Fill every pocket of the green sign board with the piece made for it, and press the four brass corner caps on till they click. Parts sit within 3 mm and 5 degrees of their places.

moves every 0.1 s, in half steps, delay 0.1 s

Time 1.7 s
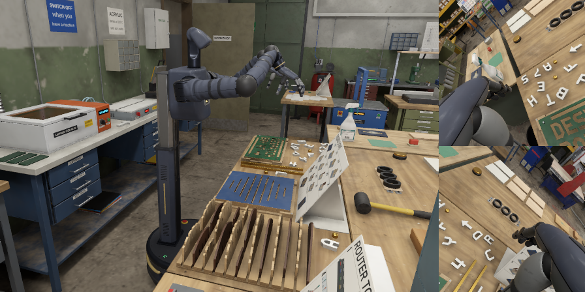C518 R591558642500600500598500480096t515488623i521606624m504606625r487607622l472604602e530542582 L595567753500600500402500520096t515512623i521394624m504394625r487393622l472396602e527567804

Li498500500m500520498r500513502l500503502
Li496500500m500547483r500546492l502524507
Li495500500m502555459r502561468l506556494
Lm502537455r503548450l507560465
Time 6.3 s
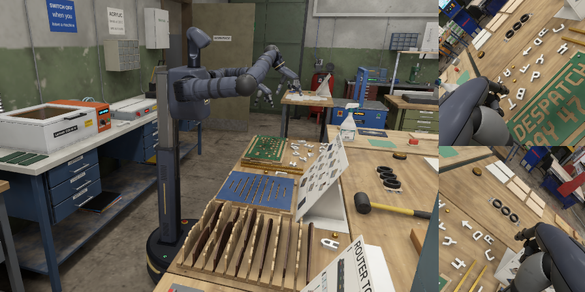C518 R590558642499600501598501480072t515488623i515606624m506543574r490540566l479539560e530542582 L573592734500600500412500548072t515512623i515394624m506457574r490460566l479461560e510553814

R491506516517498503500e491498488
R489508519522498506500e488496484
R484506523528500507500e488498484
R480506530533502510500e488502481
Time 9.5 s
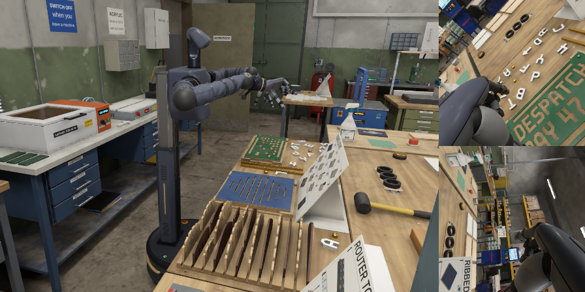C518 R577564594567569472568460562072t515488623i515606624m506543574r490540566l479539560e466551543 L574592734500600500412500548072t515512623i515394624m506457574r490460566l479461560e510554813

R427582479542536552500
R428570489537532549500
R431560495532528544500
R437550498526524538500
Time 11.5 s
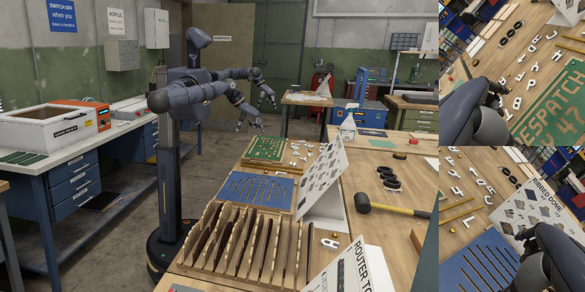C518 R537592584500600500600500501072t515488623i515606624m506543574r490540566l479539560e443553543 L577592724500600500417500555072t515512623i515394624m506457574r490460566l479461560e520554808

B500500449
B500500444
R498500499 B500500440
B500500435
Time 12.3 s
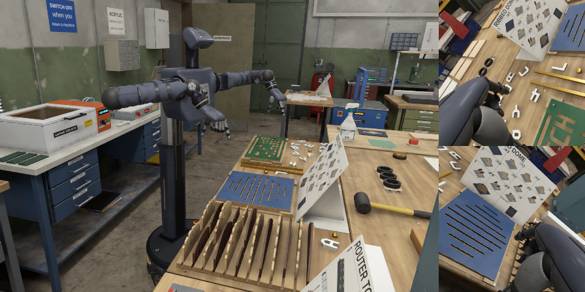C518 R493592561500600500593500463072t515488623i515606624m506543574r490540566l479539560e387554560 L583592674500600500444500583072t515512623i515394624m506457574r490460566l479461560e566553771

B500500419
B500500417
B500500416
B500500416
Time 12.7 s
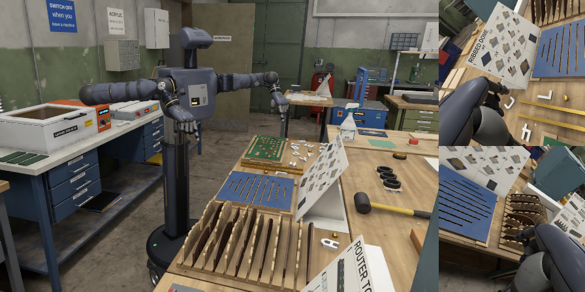C518 R461592555500600500581500442072t515488623i515606624m506543574r490540566l479539560e358554581 L577592642500600500466500594072t515512623i515394624m506457574r490460566l479461560e584553740

B500500416
B500500416
B500500416
B500500418
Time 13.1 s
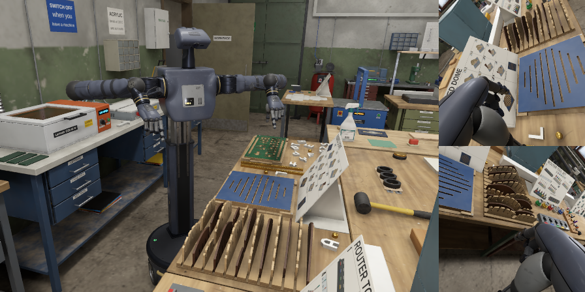C518 R428592558500600500564500423072t515488623i515606624m506543574r490540566l479539560e335554609 L562592613500600500491500600072t515512623i515394624m506457574r490460566l479461560e594553706

B500500420
B500500423
B500500426
B500500430
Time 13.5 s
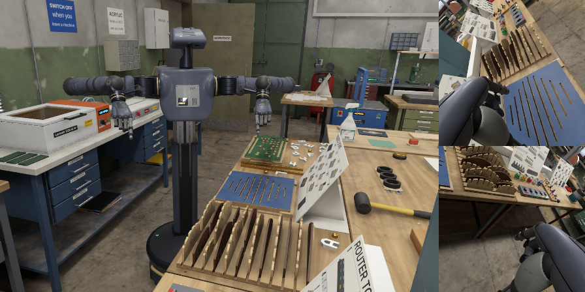C518 R399592568500600500544500410072t515488623i515606624m506543574r490540566l479539560e321554639 L542592589500600500515500599072t515512623i515394624m506457574r490460566l479461560e595553672

B500500434
B500500439
B500500444
B500500449
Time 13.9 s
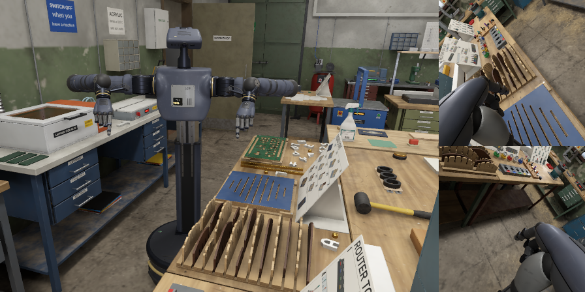C518 R377592581500600500525500403072t515488623i515606624m506543574r490540566l479539560e315554665 L522592574500600500534500594072t515512623i515394624m506457574r490460566l479461560e591553646

L502500501 B500500454
B500500460
B500500466
R503500499 L502500501 B500500473
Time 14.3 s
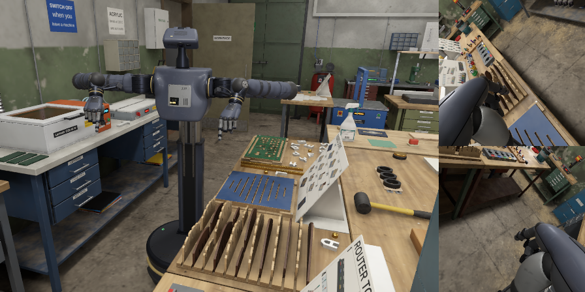C518 R364592592500600500512500401072t515488623i515606624m506543574r490540566l479539560e314554683 L507592566500600500546500589072t515512623i515394624m506457574r490460566l479461560e585553630

B500500479
B500500486
R501500498 L502500501 B500500493
B501500498
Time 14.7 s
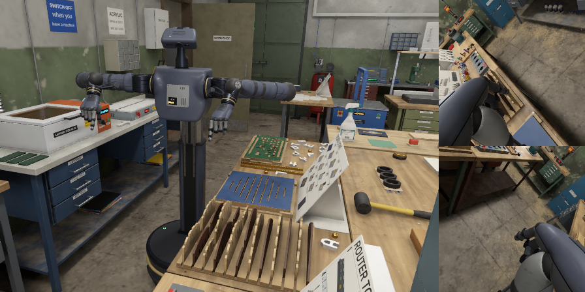C518 R360592597500600500506500400072t515488623i515606624m506543574r490540566l479539560e314554689 L500592563500600500551500586072t515512623i515394624m506457574r490460566l479461560e583554624

B505500500
B511500500
R499500497 B518500501
B524500500
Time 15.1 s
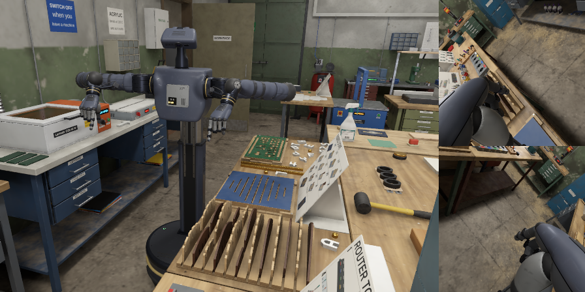C518 R359592595500600500506500400072t515488623i515606624m506543574r490540566l479539560e313553684 L500591561500600500551500586072t515512623i515394624m506457574r490460566l479461560e582554620

B529500500
B534500500
B539500500
B544500500
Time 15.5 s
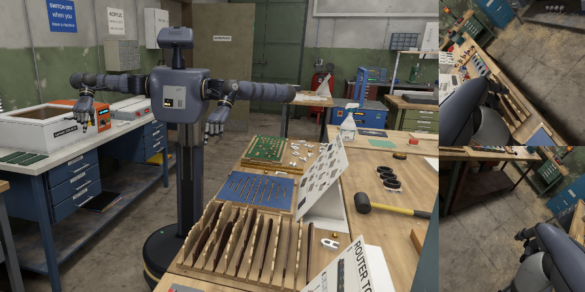C518 R356592583500600500506500400072t515488623i515606624m506543574r490540566l479539560e311553675 L497592549500600500551500586072t515512623i515394624m506457574r490460566l479461560e579554610

L499502497 B549500500
B554500500
B558500499
B561500499
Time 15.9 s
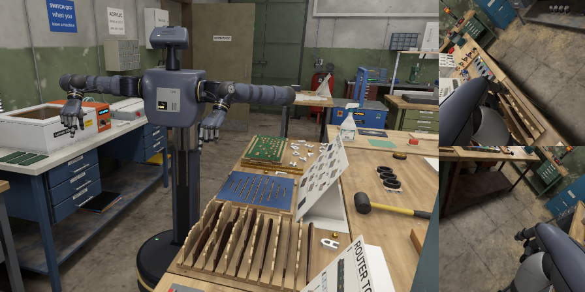C518 R350592560500600500506500400072t515488623i515606624m506543574r490540566l479539560e304553648 L491592526500600500551500586072t515512623i515394624m506457574r490460566l479461560e573554583

B564500499
B567500500
B569500500
B571500500
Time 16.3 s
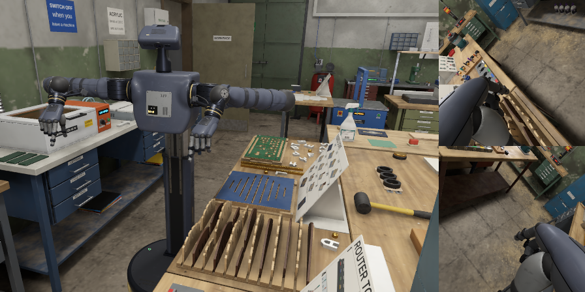C518 R344592532500600500506500400072t515488623i515606624m506543574r490540566l479539560e297553620 L484592498500600500551500586072t515512623i515394624m506457574r490460566l479461560e566554555

B572500499
B573500499
B574500499
B574500500
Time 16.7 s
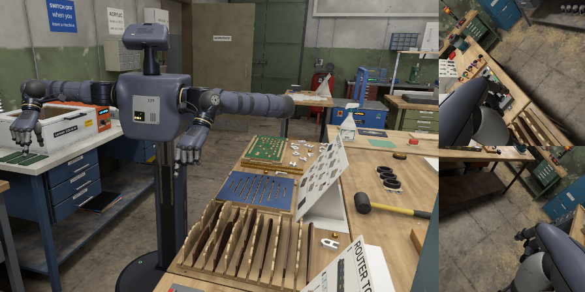C518 R336592502500600500506500400072t515488623i515606624m506543574r490540566l479539560e290553589 L477592467500600500551500586072t515512623i515394624m506457574r490460566l479461560e558554523

B573500500
B571500500
B570500499
B568500499
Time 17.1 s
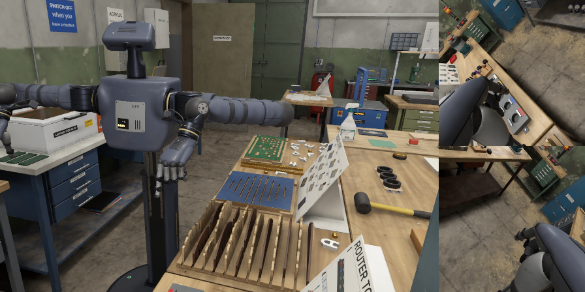C518 R328592471500600500506500400072t515488623i515606624m506543574r490540566l479539560e282553559 L469592436500600500552500586072t515512623i515394624m506457574r490460566l479461560e551554493

B565500499
B562500500
B559500500
B555500500
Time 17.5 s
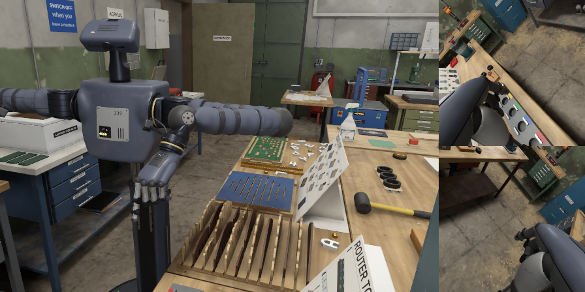C518 R321592443500600500506500400072t515488623i515606624m506543574r490540566l479539560e276553532 L462592409500600500552500586072t515512623i515394624m506457574r490460566l479461560e544554466

B551500499
B546500499
B541500500
B536500500
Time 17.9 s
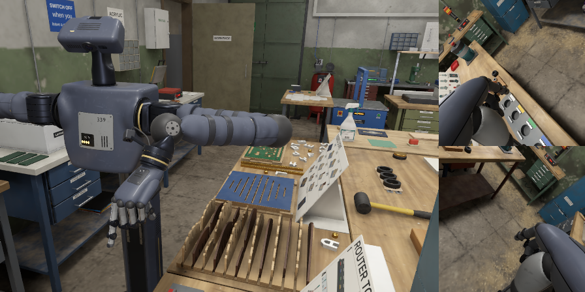C518 R316592422500600500505500400072t515488623i515606624m506543574r490540566l479539560e271553513 L457592387500600500552500586072t515512623i515394624m506457574r490460566l479461560e539554446

B531500500
B526500500
B520500500
B514500500
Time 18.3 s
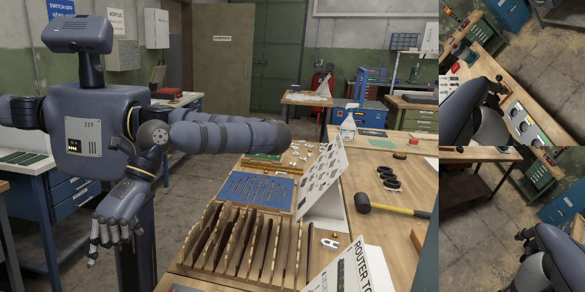C518 R313592410500600500505500400072t515488623i515606624m506543574r490540566l479539560e268553501 L453592375500600500552500586072t515512623i515394624m506457574r490460566l479461560e536554434

B508500500
B502500501
B500500506
B500500514
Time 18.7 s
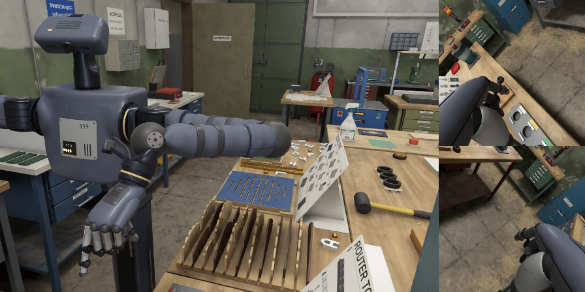C518 R312592407500600500506500400072t515488623i515606624m506543574r490540566l479539560e267553499 L453592372500600500552500586072t515512623i515394624m506457574r490460566l479461560e536554433

B500500523
L502502497 B499500532
R502500497 B500500540
L503500502 B500500547
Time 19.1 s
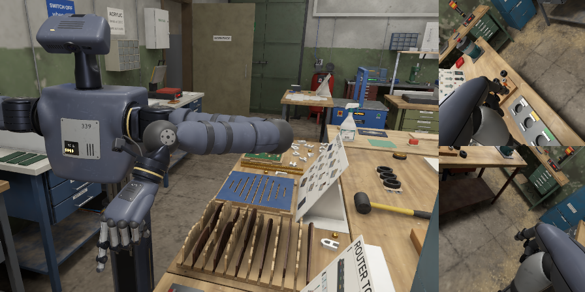C518 R319592400500600500513500401072t515488623i515606624m506543574r490540566l479539560e267553486 L462592376500600500545500589072t515512623i515394624m506457574r490460566l479461560e541554445

B500500553
R502500501 B500500559
L502500501 B500500564
L502500501 B500500570
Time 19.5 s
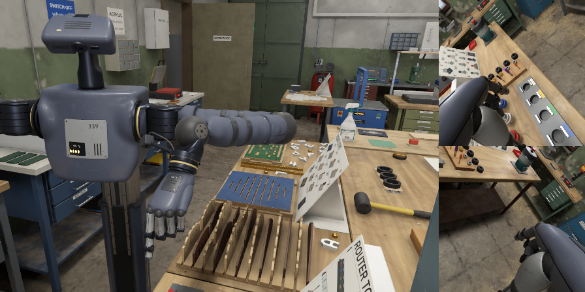C518 R336592387500600500530500404072t515488623i515606624m506543574r490540566l479539560e271553461 L481592387500600500529500596072t515512623i515394624m506457574r490460566l479461560e547554469

B500500574
B500500577
R501500498500498500500 B500500579
B500500582
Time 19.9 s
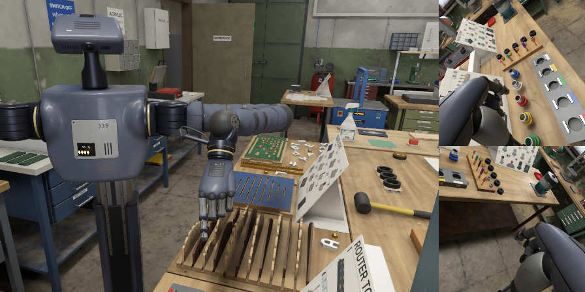C518 R362592373500600500551500414072t515488623i515606624m506543574r490540566l479539560e282553430 L503592406500600500507500600072t515512623i515394624m506457574r490460566l479461560e549554502

R500500500 B500500583
B500500582
B500500581
B500500580
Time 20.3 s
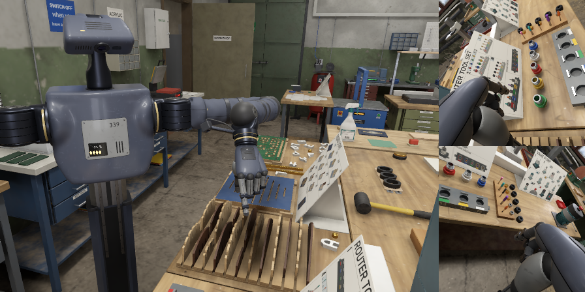C518 R394592365500600500571500429072t515488623i515606624m506543574r490540566l479539560e302553401 L522592433500600500482500598072t515512623i515394624m506457574r490460566l479461560e542554537

B500500577
B500500573
B500500569
B500500564
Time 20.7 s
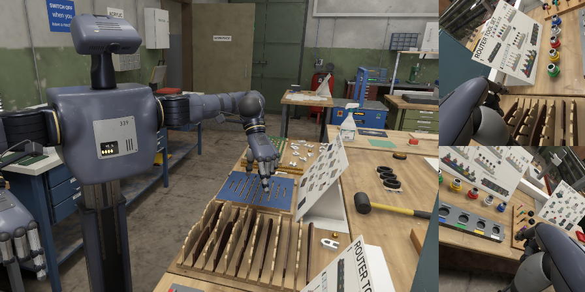C518 R423592365500600500585500448072t515488623i515606624m506543574r490540566l479539560e325553379 L533592460500600500460500592072t515512623i515394624m506457574r490460566l479461560e529554566

B500500558
R497500501 B500500551
B500500544
B500500537
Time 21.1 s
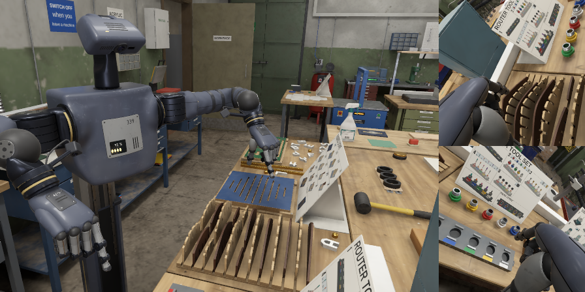C518 R443592369500600500592500461072t515488623i515606624m506543574r490540566l479539560e340553370 L536592480500600500447500584072t515512623i515394624m506457574r490460566l479461560e519554581

L499498497 B500500529
R498500499500502500500 B500500521
B500500513
L499500497
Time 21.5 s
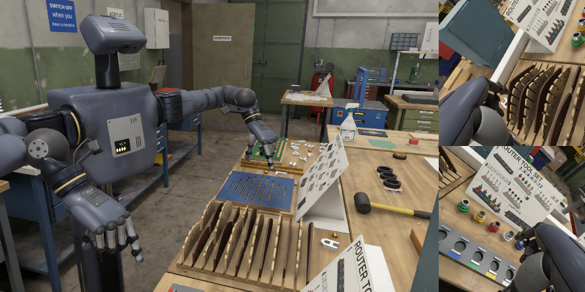C518 R454592373500600500595500469072t515488623i515606624m506543574r490540566l479539560e352553364 L537592492500600500439500579072t515512623i515394624m506457574r490460566l479461560e511554590

R498500499
hold
hold
hold
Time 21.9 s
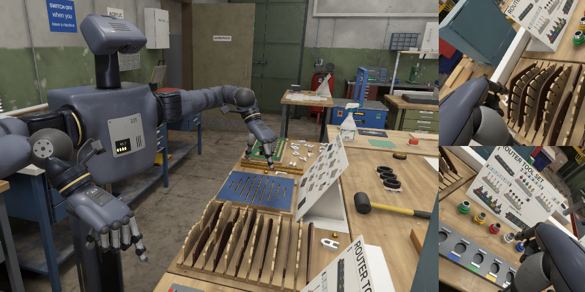C518 R455592373500600500595500470072t515488623i515606624m506543574r490540566l479539560e353553363 L537592492500600500438500579072t515512623i515394624m506457574r490460566l479461560e510554591

hold
B500500506
B500500521
R502500501 B500500540
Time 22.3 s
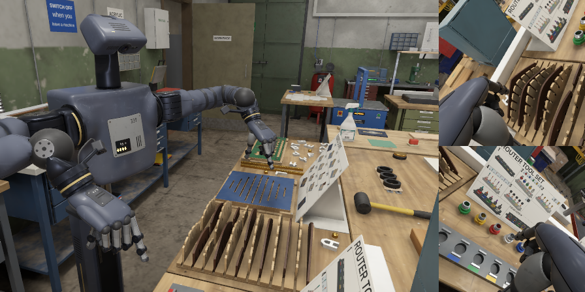C518 R457592374500600500596500472072t515488623i515606624m506543574r490540566l479539560e356554362 L537592495500600500436500577072t515512623i515394624m506457574r490460566l479461560e508554593

L501500505 B500500552
B500500554
B500500546
B500500530
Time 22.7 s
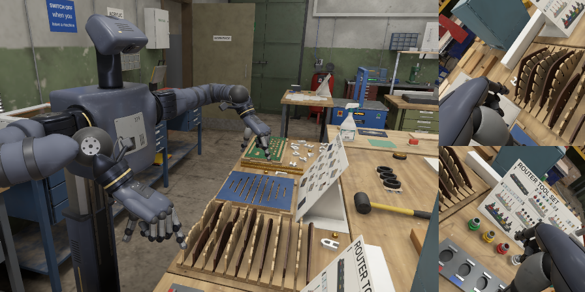C518 R475592384500600500599500487072t515488623i515606624m506543574r490540566l479539560e377553356 L535592516500600500425500566072t515512623i515394624m506457574r490460566l479461560e491554607

hold
R496500495 L500500493 B501500500
R498500496 B503500498
L501500498 B505500499
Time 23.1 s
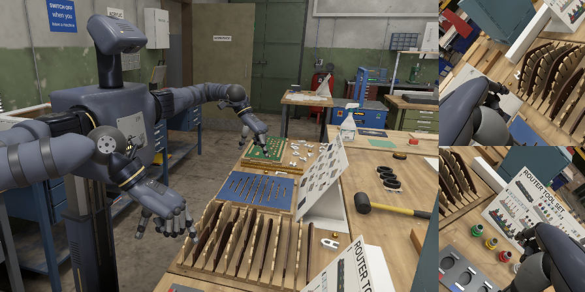C518 R477592384500600500599500489072t515488623i515606624m506543574r490540566l479539560e380554355 L535592517500600500424500565072t515512623i515394624m506457574r490460566l479461560e489554609

B507500500
B508500500
B509500500
B509500500
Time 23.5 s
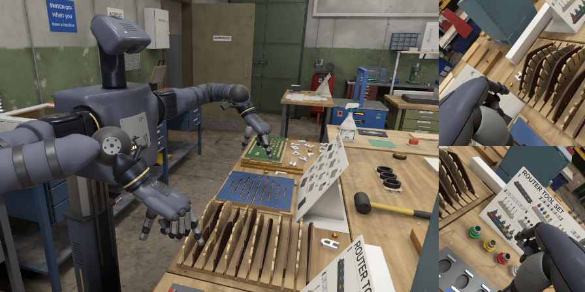C518 R481592383500600500599500489072t515488623i515606624m506543574r490540566l479539560e383554354 L538592516500600500424500565072t515512623i515394624m506457574r490460566l479461560e493554607

B510500500
B510500500
B509500500
B508500501
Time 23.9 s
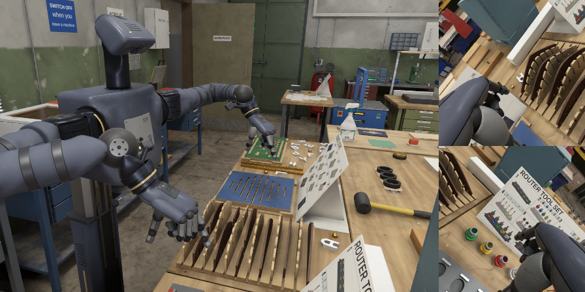C518 R485592381500600500599500489072t515488623i515606624m506543574r490540566l479539560e387554352 L542592514500600500424500565072t515512623i515394624m506457574r490460566l479461560e496554606

B508500501
B507500500
B504500500
B502500500
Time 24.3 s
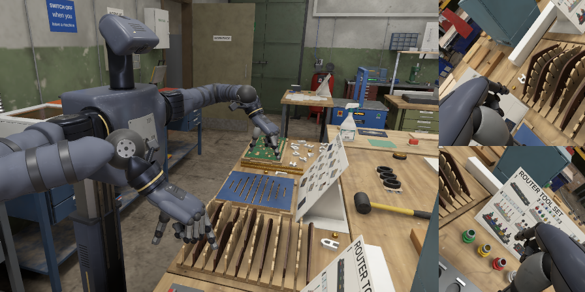C518 R487592380500600500599500489072t515488623i515606624m506543574r490540566l479539560e389553351 L545592513500600500424500565072t515512623i515394624m506457574r490460566l479461560e499554605

hold
hold
hold
hold
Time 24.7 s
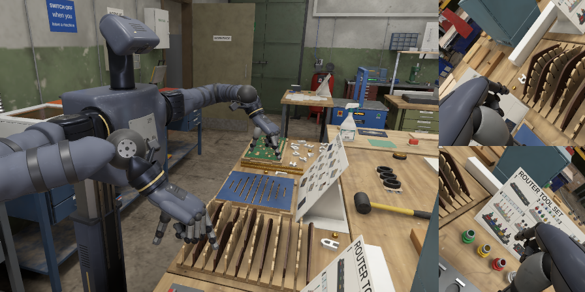C518 R487592380500600500599500489072t515488623i515606624m506543574r490540566l479539560e390553351 L545592513500600500424500565072t515512623i515394624m506457574r490460566l479461560e499554605

hold
hold
hold
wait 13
B500500492
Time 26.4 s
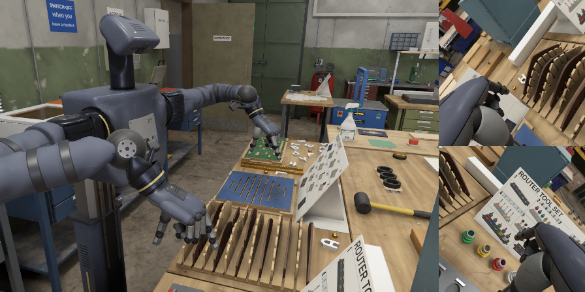C518 R487592380500600500599500489072t515488623i515606624m506543574r490540566l479539560e390554351 L545592513500600500424500565072t515512623i515394624m506457574r490460566l479461560e499554605

B500500475
R498500499 L499500497 B500500458
B500500450
R496500495 B500500452
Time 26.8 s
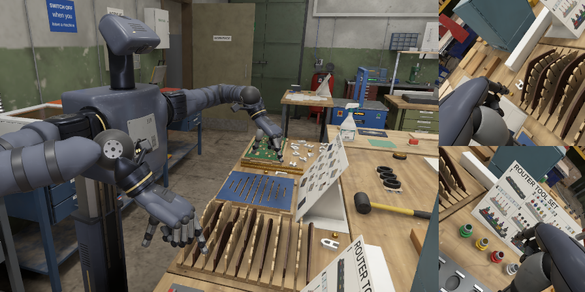C518 R478592375500600500598500481072t515488623i515606624m506543574r490540566l479539560e375554355 L547592502500600500430500571072t515512623i515394624m506457574r490460566l479461560e511554595

R498500499 B500500464
B500500483
R504498505 L503500506
hold
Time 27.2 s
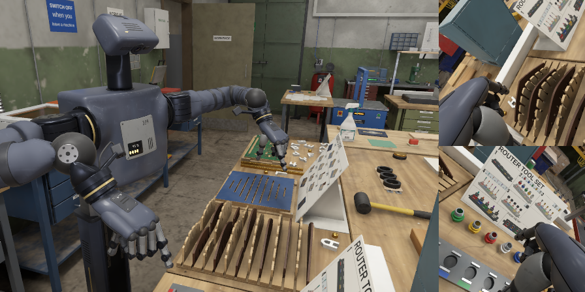C518 R467592369500600500596500472072t515488623i515606624m506543574r490540566l479539560e366554358 L547592490500600500436500577072t515512623i515394624m506457574r490460566l479461560e518554589

R502500501
hold
hold
L498500499
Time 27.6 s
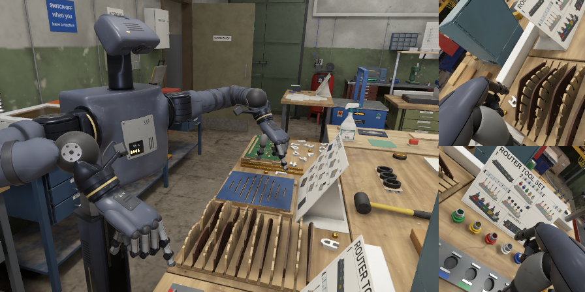C518 R468592370500600500596500472072t515488623i515606624m506543574r490540566l479539560e366554358 L547592491500600500436500577072t515512623i515394624m506457574r490460566l479461560e518554589

hold
hold
hold
L517512491501486498500t500497501i500503501
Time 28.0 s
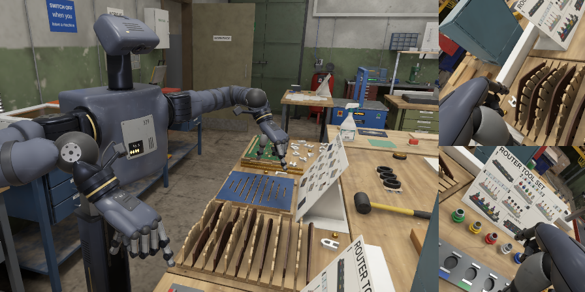C518 R468592370500600500596500472072t515488623i515606624m506543574r490540566l479539560e366554358 L547592491500600500436500577072t515512623i515394624m506457574r490460566l479461560e518554589

L538528483502468497500t500489502i500511502
L559546474504450498500t500489501i500511501
L575556467505438496500t500488500i500513500
L587562460506428494500t500490500i500511500
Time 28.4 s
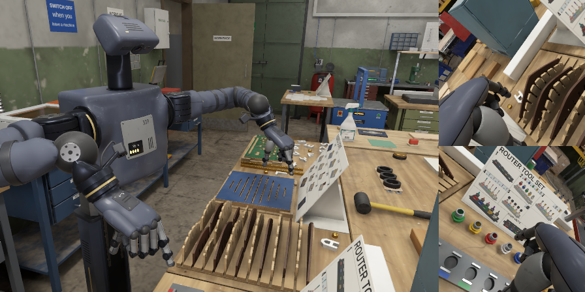C518 R468592370500600500596500472072t515488623i515606624m506543574r490540566l479539560e366554358 L557599487501600502417499556055t515501625i515406625m506457574r490460566l479461560e528555578

L597564456507422495500t500490500i500505500
L604554456509420496500t500494500i500505500e569514369
L607544458509422496500t500496500
L604536463509424496500t500494500i500508500m500500499
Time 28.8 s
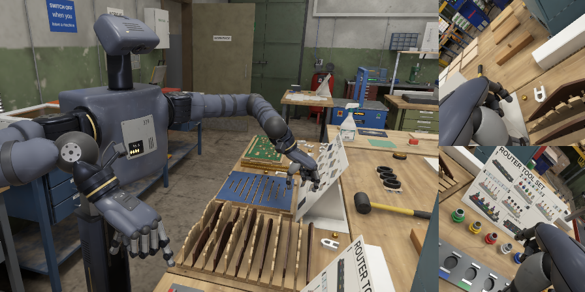C518 R468592370500600500596500472072t515488623i515606624m506543574r490540566l479539560e366553358 L578612479500600509400500502040t515491625i515415625m506457574r490460566l479461560e542559552

L598538471508428498500t500499500i500501500m500499500
L575558478507428500500m500500501
L546590488508426502500m500500501e501544378
L522606494508428502500e490554381
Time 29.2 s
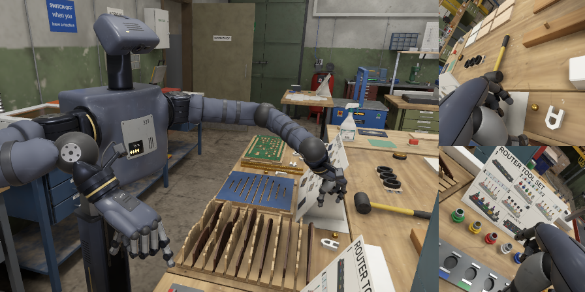C518 R468592370500600500596500472072t515488623i515606624m506543574r490540566l479539560e366554358 L596623473493599513414501450037t515489625i515418625m506456575r490460566l479461560e546566525

L508602498506434501500e480558391
L503586499504444500500e473550403
L501566503503458502500e471538414
L499542502502474501500
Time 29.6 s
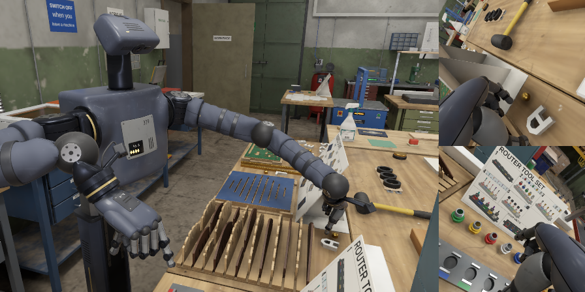C518 R468592370500600500596500472072t515488623i515606624m506543574r490540566l479539560e366554358 L598644472485598512445502417038t515490625i515417625m506456575r490460566l479461560e540577503

hold
L500502500501498498500
hold
L500500500500500500500
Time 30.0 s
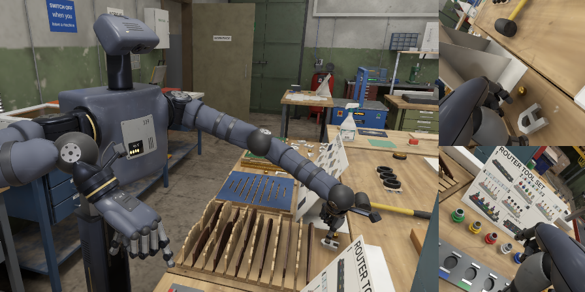C518 R468592370500600500596500472072t515488623i515606624m506543574r490540566l479539560e366553358 L598647473484598512452503412038t515490625i515417625m506456575r490460566l479461560e539578500

hold
hold
L497514498500504500500t500495500i500505500
L494526499499508502500
L496530500i500505500
